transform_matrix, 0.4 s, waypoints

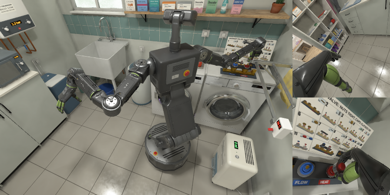R 42 -859 1013, -1 2 -100, 41 -91 -2, 33, tips 16 21 124, 24 68 125, 7 69 125, -10 43 56, -22 41 51. L 75 696 1085, 0 -1 -100, 24 -97 1, 96, tips 15 12 123, 21 -106 124, 4 -106 125, -13 -107 122, -28 -104 102. Base. Camera -689 468 1700, 68 -25 -68, -39 -92 -5
right matrix: 0.912 0.409 -0.007 0.042 0.409 -0.912 0.019 -0.859 0.001 -0.020 -1.000 1.013; gripper: 0.033; thumb: 0.016 0.021 0.124; index: 0.024 0.068 0.125; middle: 0.007 0.069 0.125; ring: -0.010 0.043 0.056; little: -0.022 0.041 0.051
left matrix: 0.971 0.241 0.003 0.075 0.241 -0.971 -0.007 0.696 0.001 0.008 -1.000 1.085; gripper: 0.096; thumb: 0.015 0.012 0.123; index: 0.021 -0.106 0.124; middle: 0.004 -0.106 0.125; ring: -0.013 -0.107 0.122; little: -0.028 -0.104 0.102
base: 0.000 0.000 0.000

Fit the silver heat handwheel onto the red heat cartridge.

right matrix: 0.912 0.409 -0.007 0.040 0.409 -0.912 0.020 -0.856 0.002 -0.021 -1.000 0.999; gripper: 0.018; thumb: 0.019 0.054 0.113; index: 0.021 0.051 0.120; middle: 0.006 0.051 0.119; ring: -0.010 0.044 0.056; little: -0.021 0.041 0.051
left matrix: 0.971 0.241 0.003 0.075 0.241 -0.971 -0.008 0.696 0.001 0.008 -1.000 1.085
